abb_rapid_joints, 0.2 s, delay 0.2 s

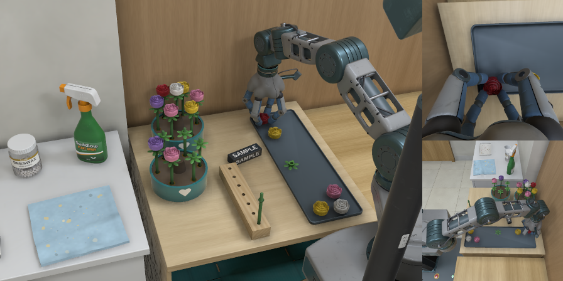R joints 21 -36 58 56 0 66 -118, 714 70 29, 0 0 -100, -68 73 0, 34, tips 0 -26 157, 27 0 157, 0 27 157, -27 0 157. Torso joints 533. Base. Camera -561 643 1059, 74 -24 -63, -29 -96 2
MoveAbsJ [21.4,-36.0,57.6,56.3,-0.2,66.3,-118.2], vmax, fine, tool0;
g_MoveTo 34.3;
Set_thumb [0.0,-26.4,156.6];
Set_index [26.9,0.0,157.0];
Set_middle [0.0,26.9,156.9];
Set_ring [-26.9,0.0,156.8];
Set_torso [532.5];
Set_base [0.0,0.0,0.0];

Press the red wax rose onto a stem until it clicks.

MoveAbsJ [21.2,-35.8,56.7,56.2,-0.2,67.3,-118.2], vmax, fine, tool0;
g_MoveTo 19.3;
Set_thumb [0.0,-18.9,153.5];
Set_index [12.1,0.0,150.7];
Set_middle [0.0,13.2,150.8];
Set_ring [-13.1,0.0,150.7];
